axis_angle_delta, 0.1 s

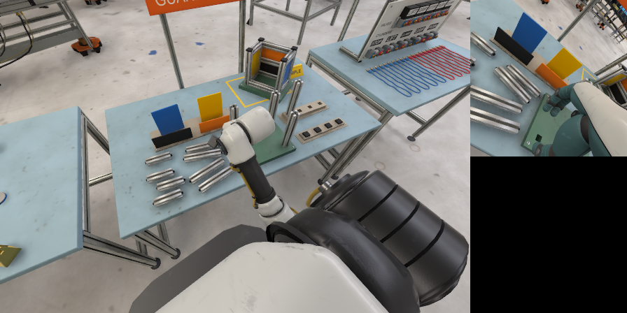R 384 -267 250, 0 -1 -100, 99 -15 0, 49, tips 15 15 124, 24 78 125, 6 79 125, -10 41 65, -22 39 60. Base. Head -35 55. Camera 49 -45 766, 47 -33 -82, -57 -82 0

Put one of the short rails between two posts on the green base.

position: 0.0 0.0 0.0; rotation: 0.31 0.44 -0.84 0.1; gripper: 4.9; thumb: 0.0 0.0 0.0; index: 0.0 0.0 0.0; middle: 0.0 0.0 0.0; ring: 0.0 0.0 0.0; little: 0.0 0.0 0.0
base: -0.2 5.8 0.0
head: 0.1 0.0
